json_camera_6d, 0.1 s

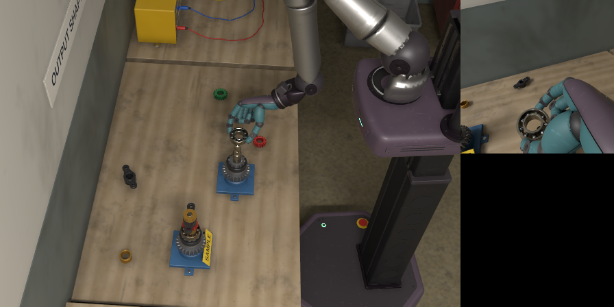R 25 -54 1722, -40 89 20, -83 -45 34, 30, tips 15 16 124, 15 76 125, 6 45 62, -10 42 56, -22 42 51. Base. Camera 1536, 2 -62 -78
{"arm": {"position": [0.025, -0.054, 1.722], "rotation": [-0.392, 0.029, -0.919, -0.827, -0.450, 0.338], "gripper": 0.030, "thumb": [0.015, 0.016, 0.124], "index": [0.015, 0.076, 0.125], "middle": [0.006, 0.045, 0.062], "ring": [-0.010, 0.042, 0.056], "little": [-0.022, 0.042, 0.051]}, "base": [0.000, 0.000, 0.000]}

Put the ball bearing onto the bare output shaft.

{"arm": {"position": [0.024, -0.058, 1.731], "rotation": [-0.394, 0.019, -0.919, -0.822, -0.455, 0.343], "gripper": 0.015, "thumb": [0.017, 0.037, 0.120], "index": [0.017, 0.055, 0.121], "middle": [0.006, 0.044, 0.063], "ring": [-0.010, 0.042, 0.057], "little": [-0.021, 0.042, 0.051]}, "base": [0.000, 0.000, 0.000]}
